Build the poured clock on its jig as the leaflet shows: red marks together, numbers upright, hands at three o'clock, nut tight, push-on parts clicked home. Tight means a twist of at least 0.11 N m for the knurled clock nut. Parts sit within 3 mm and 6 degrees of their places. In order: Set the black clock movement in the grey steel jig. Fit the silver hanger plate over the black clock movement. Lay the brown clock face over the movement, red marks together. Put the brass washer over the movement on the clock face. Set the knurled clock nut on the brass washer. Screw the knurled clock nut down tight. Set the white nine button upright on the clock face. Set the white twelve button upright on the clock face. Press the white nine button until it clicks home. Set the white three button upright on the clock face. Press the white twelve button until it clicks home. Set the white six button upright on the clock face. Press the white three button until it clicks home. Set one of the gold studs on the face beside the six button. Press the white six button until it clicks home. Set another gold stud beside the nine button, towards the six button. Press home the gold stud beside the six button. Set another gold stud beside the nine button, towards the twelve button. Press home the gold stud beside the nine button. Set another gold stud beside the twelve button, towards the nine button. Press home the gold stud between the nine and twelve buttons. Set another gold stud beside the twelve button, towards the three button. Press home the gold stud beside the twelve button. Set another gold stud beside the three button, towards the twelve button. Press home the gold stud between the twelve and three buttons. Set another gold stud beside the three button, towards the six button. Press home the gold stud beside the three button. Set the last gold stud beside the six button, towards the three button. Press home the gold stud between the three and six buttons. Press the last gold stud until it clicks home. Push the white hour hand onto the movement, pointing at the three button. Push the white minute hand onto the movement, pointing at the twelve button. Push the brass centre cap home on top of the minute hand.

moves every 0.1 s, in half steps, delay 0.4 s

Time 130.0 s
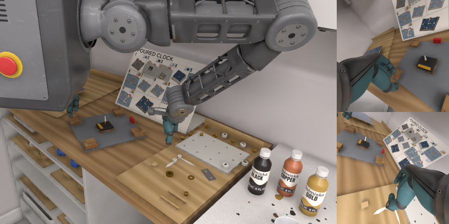C526 R507637463499600500498500600020t517522606i517572607m506544574r490540566e559523403 L414634504501600500501500400030t515476624i524431625m506431625r490460566e324589455

R555508454498554499500
R552506454498554499500
R550506453498552499500
R549504454500552497500
R548508456501552498500
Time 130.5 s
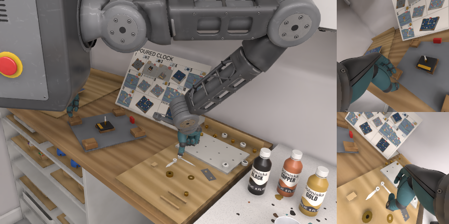C526 R522641452499600500544501590020t517522606i517572607m506544574r490540566e559520401 L414634504500600500501500400030t515476624i524431625m506431625r490460566e324589455

R545512456500552500500
R543520462498546499500
R538526469498538499500
R527532480500526500500
R517530488500514500500
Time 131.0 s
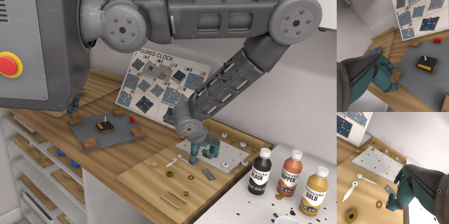C526 R535642440499600501580500560020t517522606i517572607m506544574r490540566e559519401 L414634504500600500501500400030t515476624i524431625m506431625r490460566e324589455

R506518495498506499500
hold
hold
hold
hold
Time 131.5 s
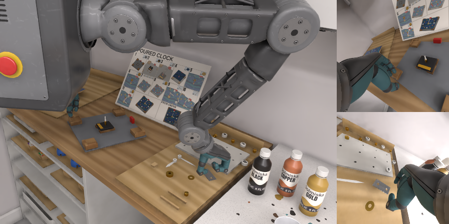C526 R542649434500600500593500538020t517522606i517572607m506544574r490540566e559524401 L414634504500600500501500400030t515476624i524431625m506431625r490460566e325589455

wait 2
R501506506
R503512510
R502520514
R502522514
R500522513
R500520510
